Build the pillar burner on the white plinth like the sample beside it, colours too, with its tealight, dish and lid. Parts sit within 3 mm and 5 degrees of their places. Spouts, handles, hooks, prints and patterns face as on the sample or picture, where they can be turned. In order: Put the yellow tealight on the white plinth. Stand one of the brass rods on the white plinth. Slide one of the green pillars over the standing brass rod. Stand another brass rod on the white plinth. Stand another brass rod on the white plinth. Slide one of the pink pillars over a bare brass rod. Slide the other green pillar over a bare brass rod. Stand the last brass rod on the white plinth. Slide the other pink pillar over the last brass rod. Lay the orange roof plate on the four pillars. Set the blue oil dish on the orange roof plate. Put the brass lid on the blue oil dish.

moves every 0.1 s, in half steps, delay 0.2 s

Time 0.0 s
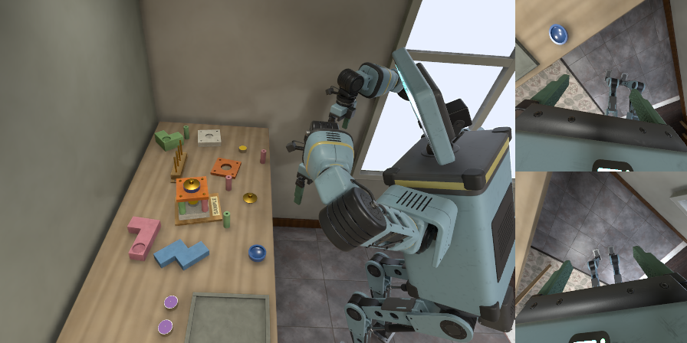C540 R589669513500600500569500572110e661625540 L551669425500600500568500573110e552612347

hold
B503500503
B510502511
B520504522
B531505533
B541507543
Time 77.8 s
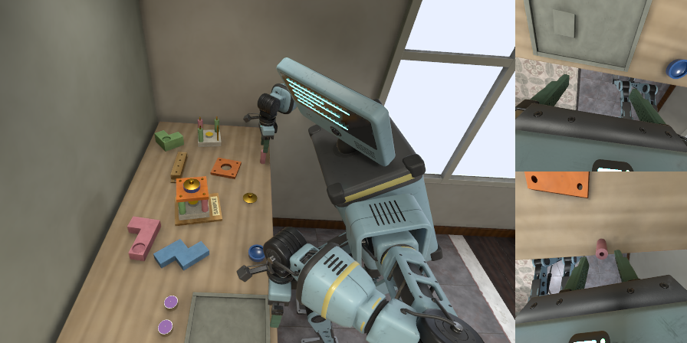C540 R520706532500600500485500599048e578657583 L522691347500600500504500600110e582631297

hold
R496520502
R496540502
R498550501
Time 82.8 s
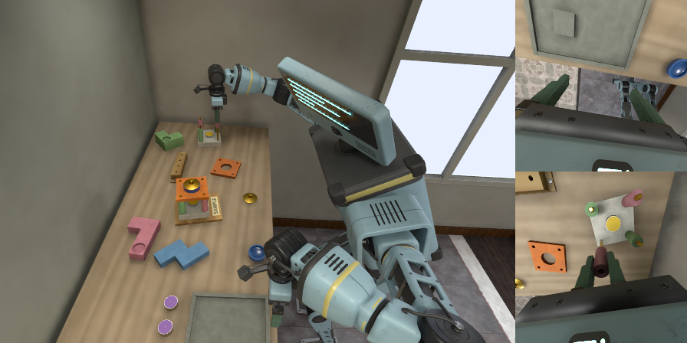C540 R466693563501600500485500599023e541654569 L523691347499600500504500600110e582631297

hold
hold
hold
R502520499
R502540499
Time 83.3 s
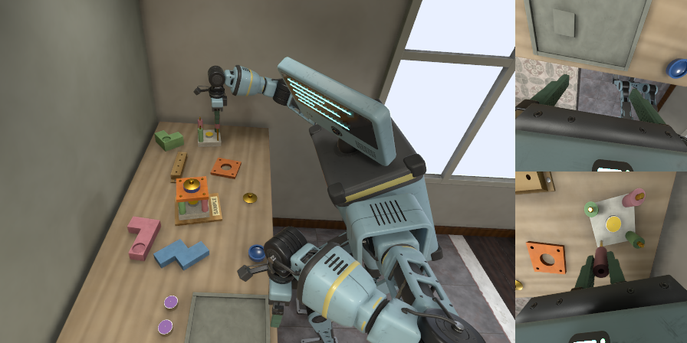C540 R466694563501600500485500599023e541655569 L523691347499600500504500600110e582631297

R501554502
R500556500
R500552500
R500542500
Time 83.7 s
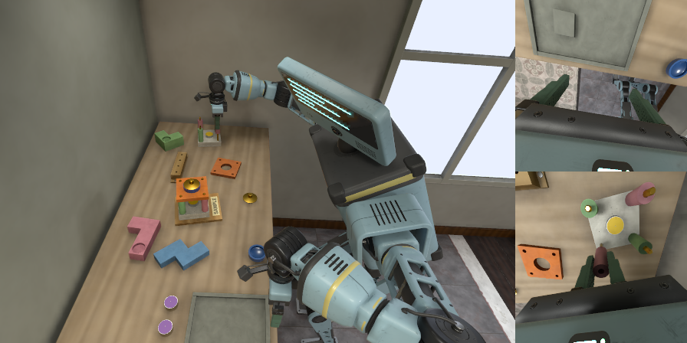C540 R466703563501600500485500599023e542658570 L523691347499600500504500600110e582631297

R500532500
R499520498
R502512499
R500506500500500500514e503496501
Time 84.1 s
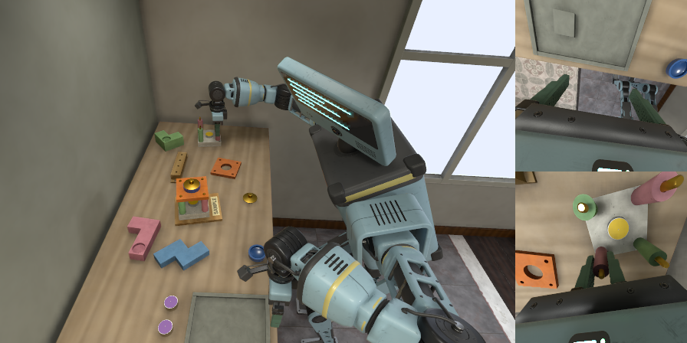C540 R466712563501600500485500599023e542661571 L523691347499600500504500600110e582631297

Re500494500
hold
hold
R500496500
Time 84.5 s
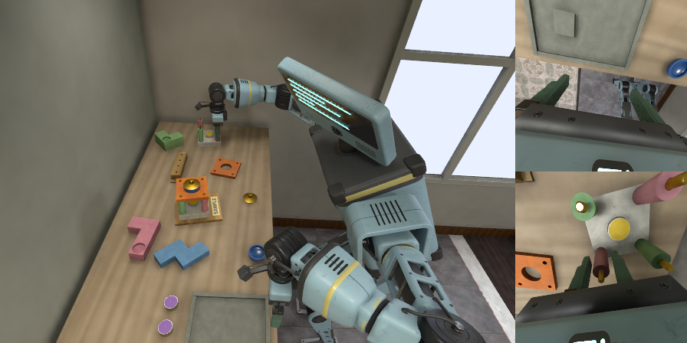C540 R466713563501600500485500599037e543661571 L523691347499600500504500600110e582630297

R500476500
R500452500
R499426498
R502414495500502500500
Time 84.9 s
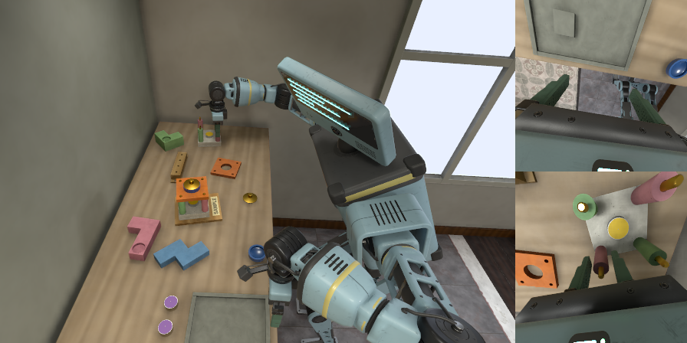C540 R466710563501600500485500599037e542660571 L523691347499600500504500600110e582631297

R505420479500506500500
R510442461500510500500
R514470435500512500500e500484500
R519500414500514500518
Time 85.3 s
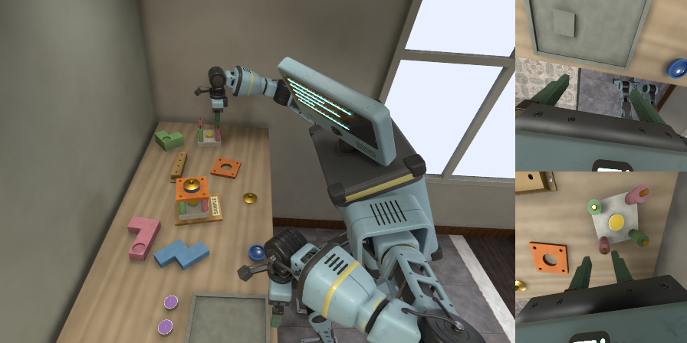C540 R467693560500600500488500599037e541655570 L523691347499600500504500600110e582631297

R522520403499516498500
R522532403499516498500
R521540404498514501500
R519546405498514501500
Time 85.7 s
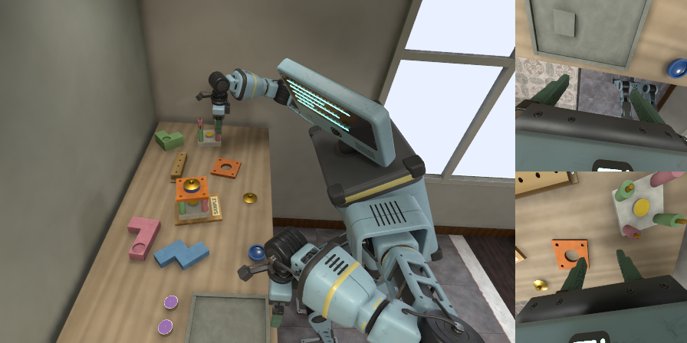C540 R471693541501600500499500600055e541654569 L523691347499600500504500600110e582631297

R519550410500516500500
R520554411499516498500
R516560418497514499500e477516481
R514564430498514501500
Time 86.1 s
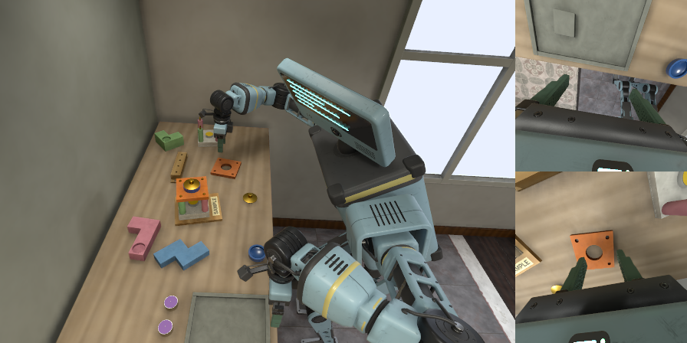C540 R475704521500600501510499599055e537658567 L523691347499600500504500600110e582631297

R509560453500512500500
R507550474500508500500
R502526490
R501508497
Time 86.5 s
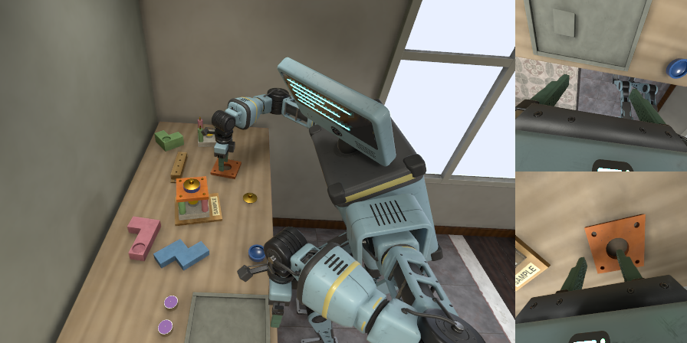C540 R478717508500600501520499598055e532663563 L523691347500600500504500600110e582631297

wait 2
R500500500
hold
R500510500
R500528500
R500536500
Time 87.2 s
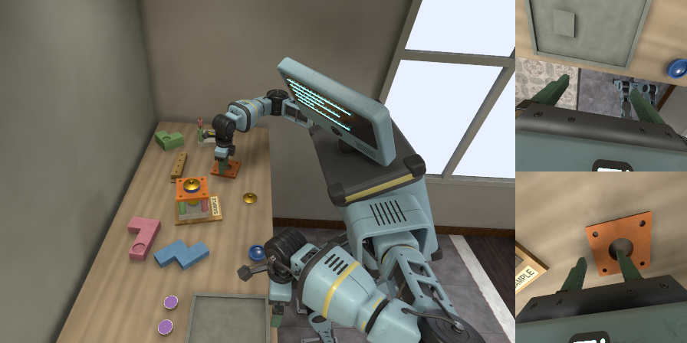C540 R478719507500600500520500598055e532664562 L523691347499600500504500600110e582631297

R500530500
R500520500
hold
R500502500
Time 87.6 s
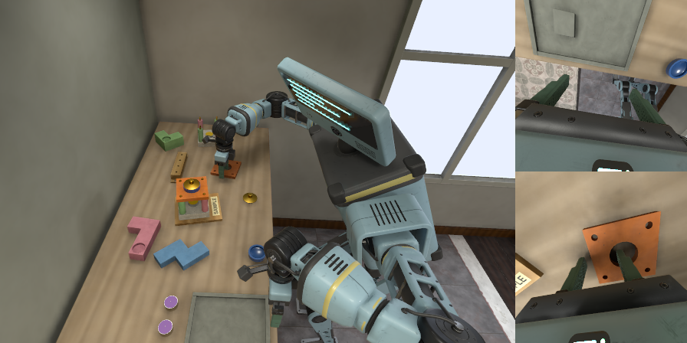C540 R478725508500600500520500598055e532667562 L523691347499600500504500600110e582631297

R500500500500502500466
hold
hold
hold
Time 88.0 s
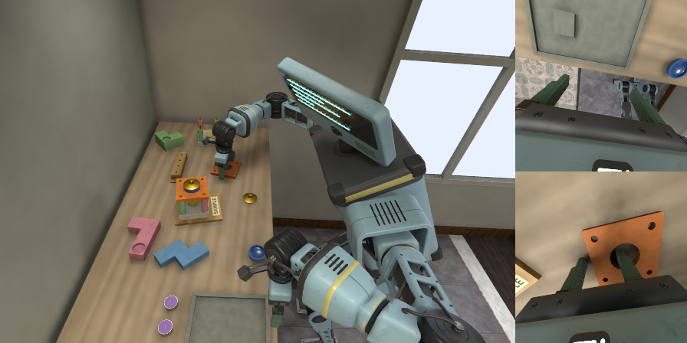C540 R478726507500600500521500598054e532667562 L523691347499600500504500600110e582631297

hold
hold
R500496500
R500478500498498501500
R499454503500496500500
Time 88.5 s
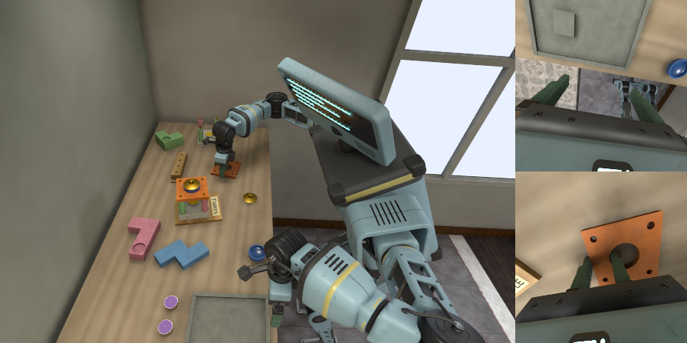C540 R478726508500600500521500598033e532667562 L523691347499600500504500600110e582631297

R497428508500492500500e499468503
R494410514500490500500e498462501
R489404531502488499500e505460506
R484408544502486499500
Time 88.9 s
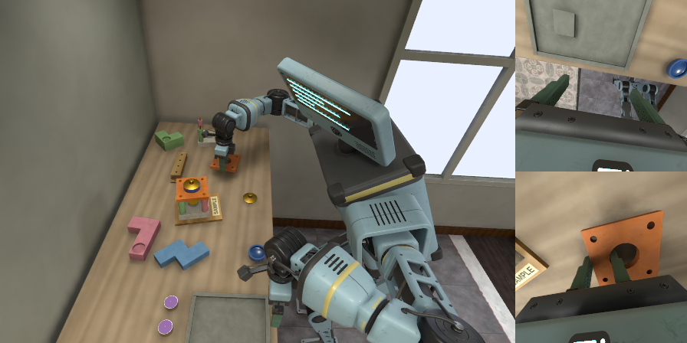C540 R477715509500600499517501599033e532664563 L523691347499600500504500600110e582631297

R477418561502486499500
R470432574500488500500
R467448584500488500500
R464462592502486499500
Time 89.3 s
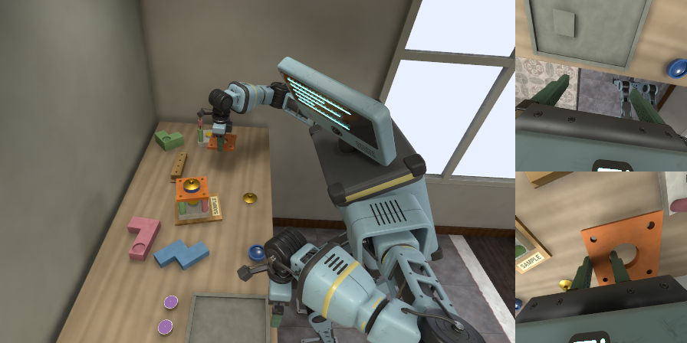C540 R473696519500600499507501600033e534656564 L523691347499600500504500600110e582630297

R461474599502486499500
R461484599503486501500e496488497
R461494599503488501500e495486496
R461502596501488502500
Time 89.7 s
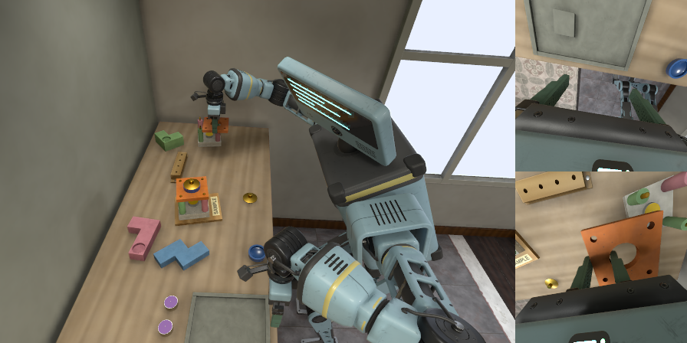C540 R465689540501600499497501600033e535654565 L523691347499600500504500600110e582630297

R464518583501488502500
R470530565503490501500
R483536538
R492532515503498501500
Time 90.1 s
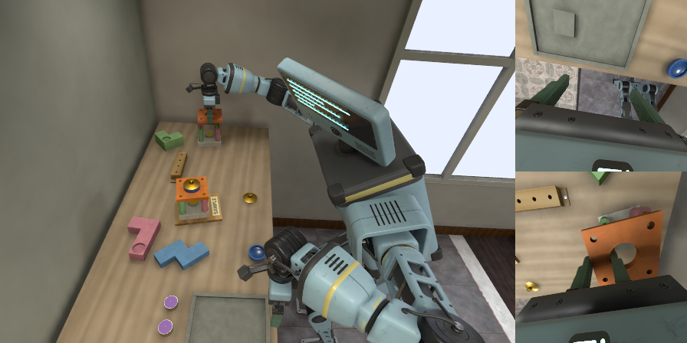C540 R458691559501600498487502599033e533652563 L523691347499600500504500600110e582631297

R497520504
hold
hold
hold
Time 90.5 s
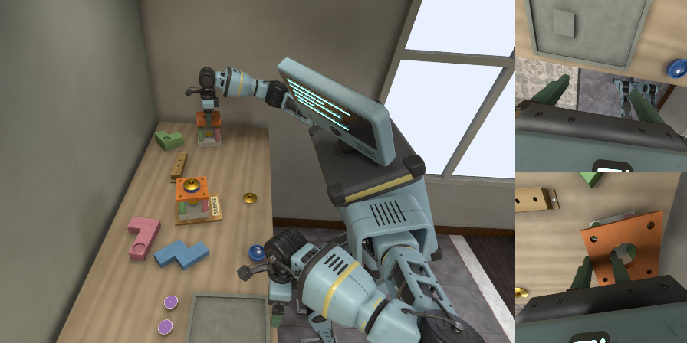C540 R456697563501600499486501599033e532655563 L523691347499600500504500600110e582631297

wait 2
R501502497
R500506496
R501510497503502501500
R500510500
R501510502
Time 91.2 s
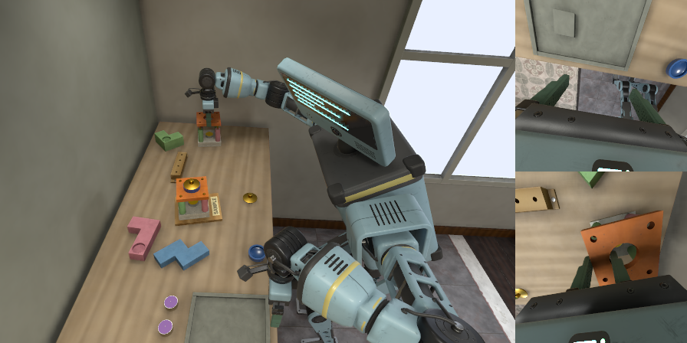C540 R456698562501600499486501599033e532655563 L523691347499600500504500600110e582631297

R500510500
R500508500
R500508500
R500508500
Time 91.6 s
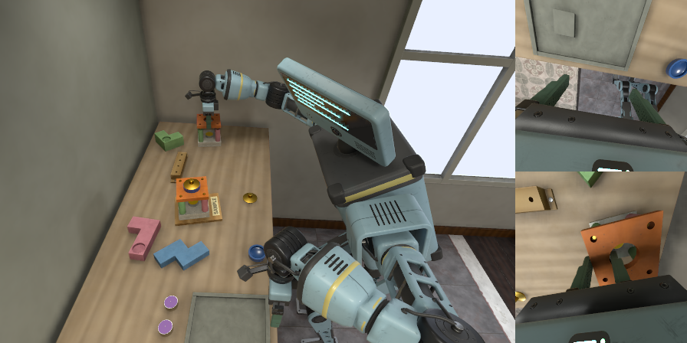C540 R456700562500600500487500599033e533656563 L523691347499600500504500600110e582631297

R500510500
R500510500
R502508499
R500498500
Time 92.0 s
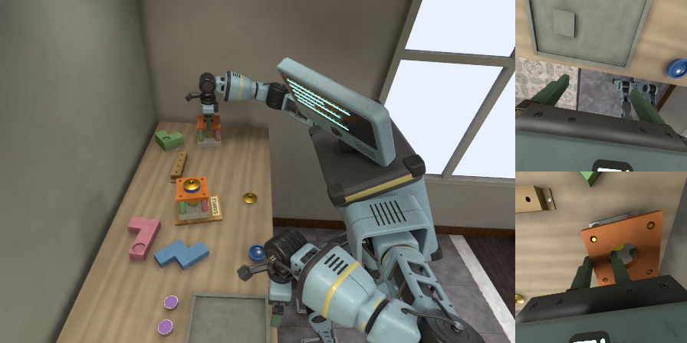C540 R456703562500600500487500599033e533657563 L523691347499600500504500600110e582631297

hold
hold
hold
hold
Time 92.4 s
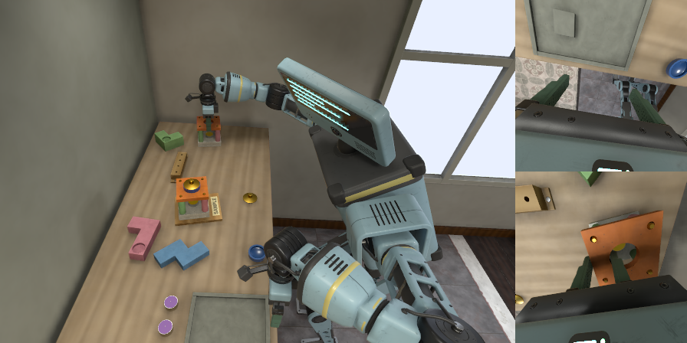C540 R456703562500600500487500599033e533657563 L523691347499600500504500600110e582631297

hold
R500500500500500500514
hold
hold
hold
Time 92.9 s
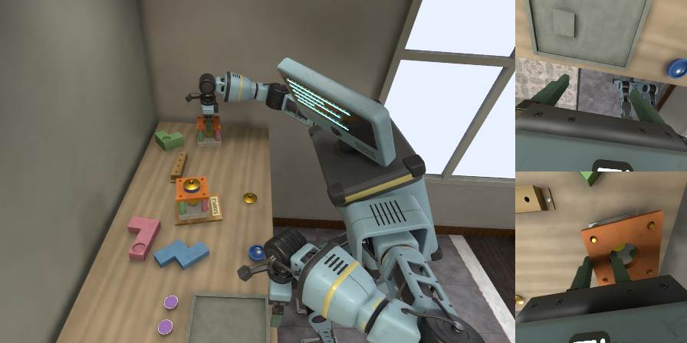C540 R456703562500600500487500599040e533658563 L523691347499600500504500600110e582631297

R500498500
R502478499
R503458496
R509452478
R517460453
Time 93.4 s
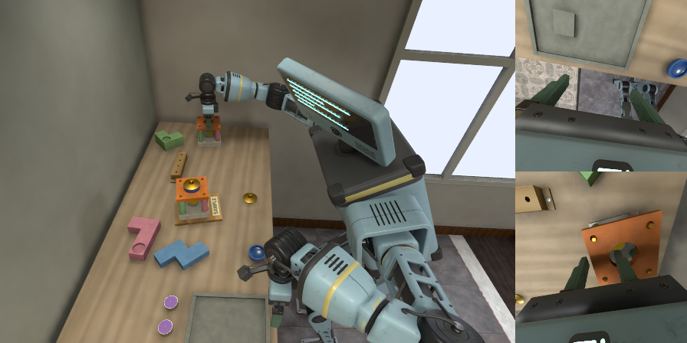C540 R456701562500600500487500599047e533657563 L523691347499600500504500600110e582631297

R528474427
R535484410500500500520
R538492402e508496507
R539496400499500498530
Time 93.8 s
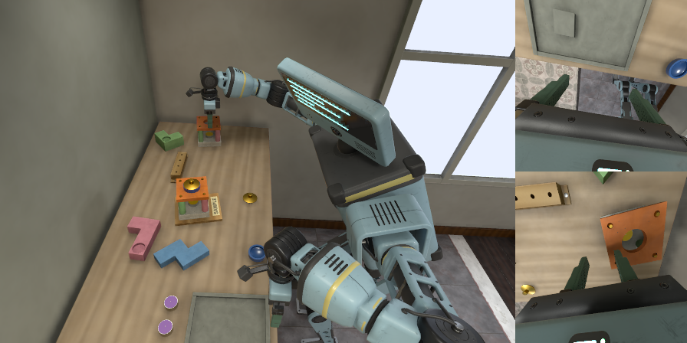C540 R460693552500600500487500599047e534655564 L523691347499600500504500600110e582631297

R539500400
R538502398
R538504398
R537504400
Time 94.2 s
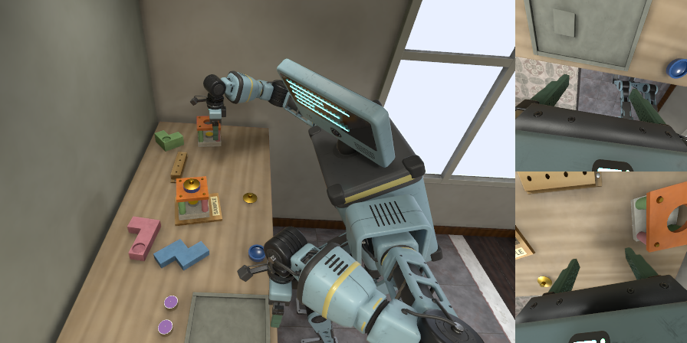C540 R468691531500600501487499599084e534655565 L523691347499600500504500600110e582631297

R537506400e474498475
R537508400e473498473
R537508400e466496464
R537510400
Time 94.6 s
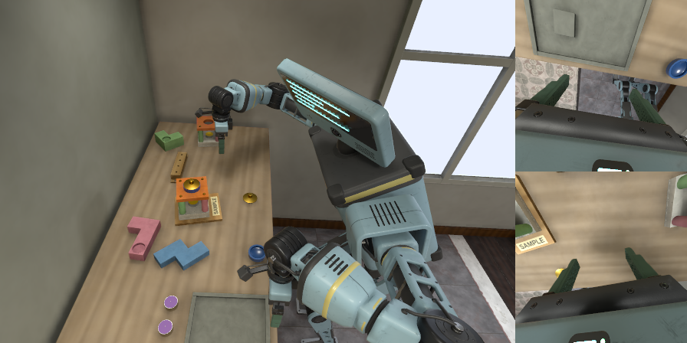C540 R475692509500600501487499599084e530655561 L523691347499600500504500600110e582631297

R536506399
R537508400
R537510400
R536510403e461496437
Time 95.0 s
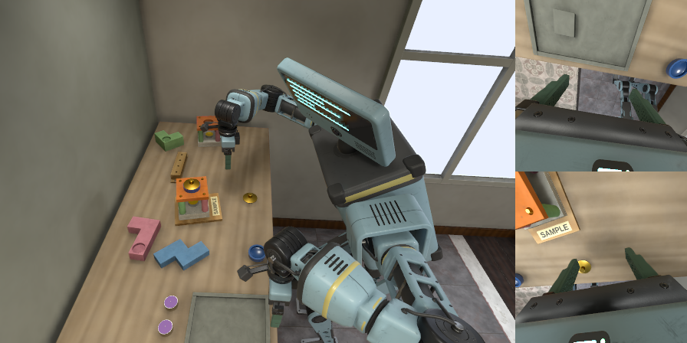C540 R483694487500600501487500599084e522655552 L523691347499600500504500600110e582631297

R535510401e463492431
R537510400
R537514400
R537516400
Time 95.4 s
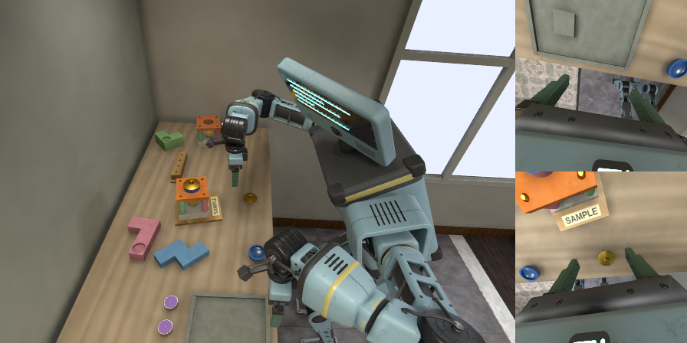C540 R491696466500600501487499599084e513655538 L523691347499600500504500600110e582630297

R535514401
R535516401
R535518401e485502413
R535522401e490502411
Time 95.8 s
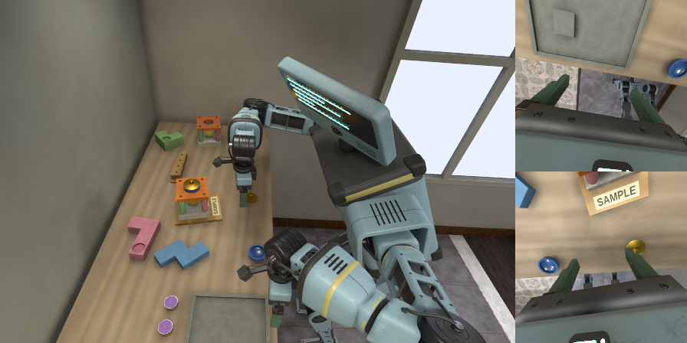C540 R499699444500600501487499599084e506656519 L523691347500600500504500600110e582630297

R536526403498500501500
R535528406
R533538411
R529546420
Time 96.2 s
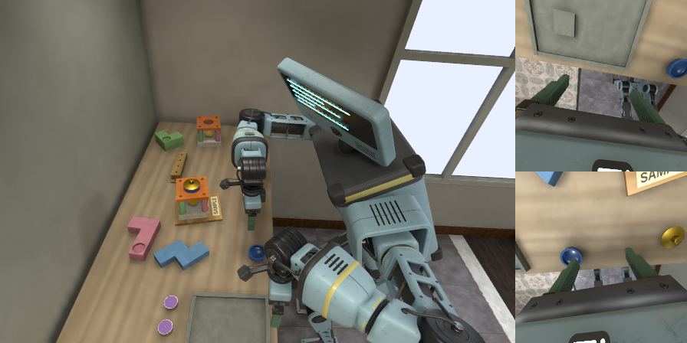C540 R507704422500600500487500599084e504657499 L523691347499600500504500600110e582631297

R520546443
R512540467
R504526487
hold
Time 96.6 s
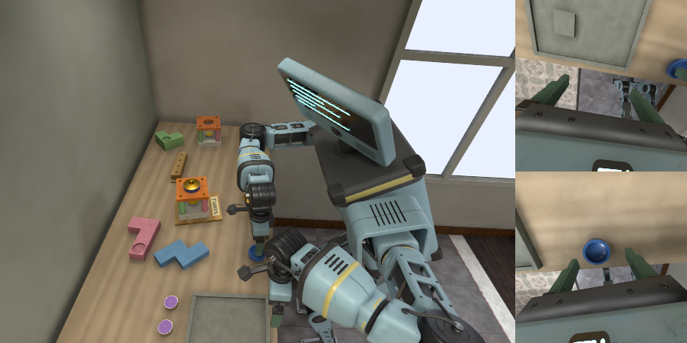C540 R513713406500600500487500599084e506662482 L523691347499600500504500600110e582631297

hold
hold
R500516500
R503532501e500510504
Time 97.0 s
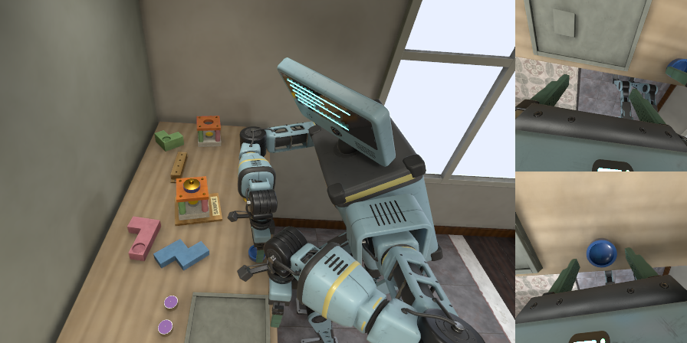C540 R514716404500600500487500599084e507664481 L523691347499600500504500600110e582631297

R501534502
R500524500
R500514500
hold
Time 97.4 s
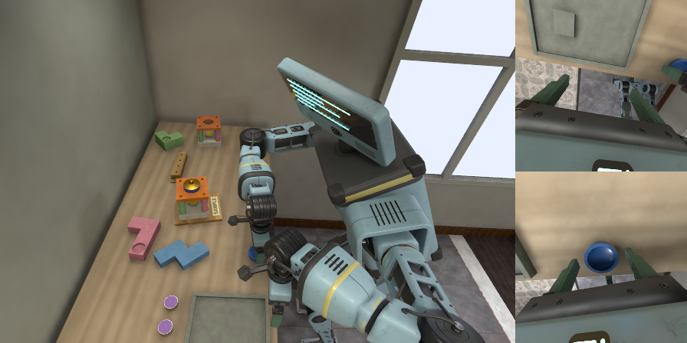C540 R514722404500600500487500599084e507666481 L523691347499600500504500600110e582631297

hold
R500500500500500500470
hold
hold
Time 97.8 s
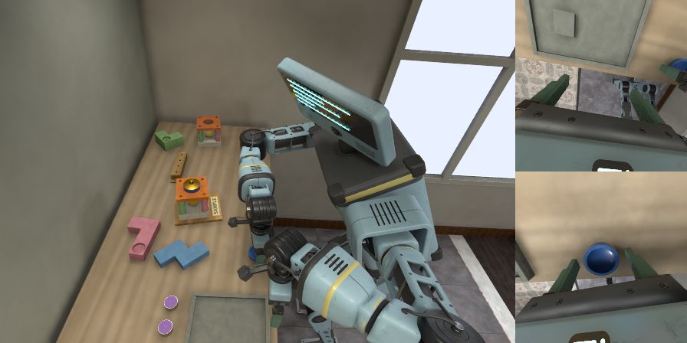C540 R514723404500600500487500599083e507667481 L523691347499600500504500600110e582631297

hold
R500496500
R499480503
R497460511500500500492
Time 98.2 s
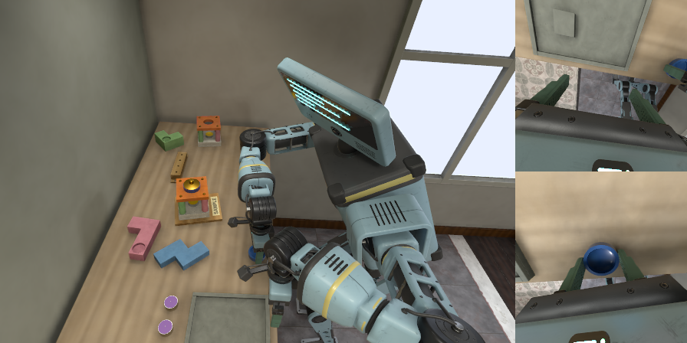C540 R514723404500600500487500599059e507667481 L523691347499600500504500600110e582631297

R489448535
R479444560
R471450580
R468458591e492476590
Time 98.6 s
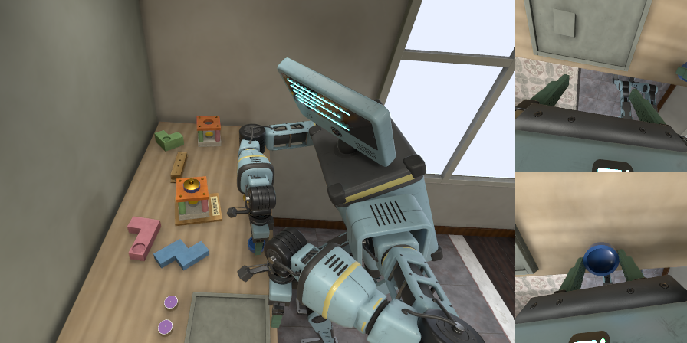C540 R512714409500600500487500599059e506663485 L523691347499600500504500600110e582631297

R467466593e498478593
R466470596e504484597
R466474596e510488594
R465478599e515492591
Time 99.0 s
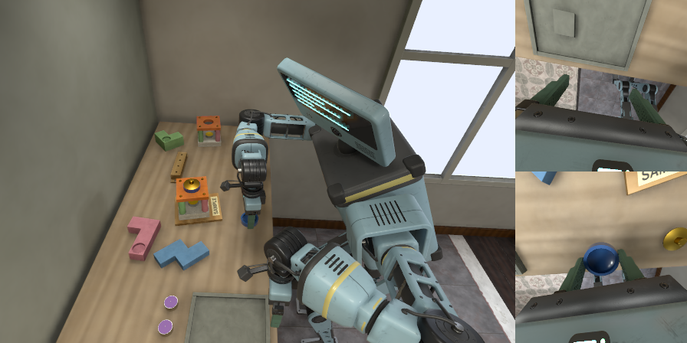C540 R505706429500600499487501599059e504658503 L523691347499600500504500600110e582631297

R465480599e521490590
R465480599e526494586
R465482599e530494581
R465482599
